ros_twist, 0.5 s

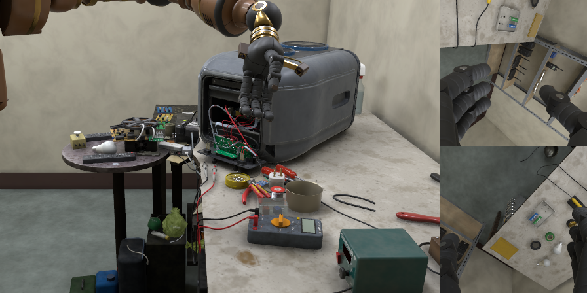R 664 12 557, 0 0 -100, 0 100 0, 126, tips 0 -75 145, 23 74 147, 0 74 147, -23 74 147. L 563 436 334, 53 -65 -54, 55 -22 80, 57, tips 0 40 145, 23 -35 146, 0 -35 146, -23 -35 146. Camera 1082 -282 544, -62 71 -33, 75 66 3

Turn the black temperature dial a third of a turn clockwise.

right_twist: {linear: {x: 0.002, y: -0.006, z: 0.000}, angular: {x: 0.00, y: 0.00, z: -0.01}}
right_gripper: {position: 0.126}
right_thumb: {thumb_x: 0.000, thumb_y: 0.000, thumb_z: 0.000}
right_index: {index_x: 0.000, index_y: 0.000, index_z: 0.000}
right_middle: {middle_x: 0.000, middle_y: 0.000, middle_z: 0.000}
right_ring: {ring_x: 0.000, ring_y: 0.000, ring_z: 0.000}
left_twist: {linear: {x: 0.056, y: -0.037, z: -0.103}, angular: {x: -0.75, y: -0.17, z: 0.62}}
left_gripper: {position: 0.060}
left_thumb: {thumb_x: 0.000, thumb_y: 0.000, thumb_z: 0.000}
left_index: {index_x: 0.000, index_y: 0.000, index_z: 0.000}
left_middle: {middle_x: 0.000, middle_y: 0.000, middle_z: 0.000}
left_ring: {ring_x: 0.000, ring_y: 0.000, ring_z: 0.000}
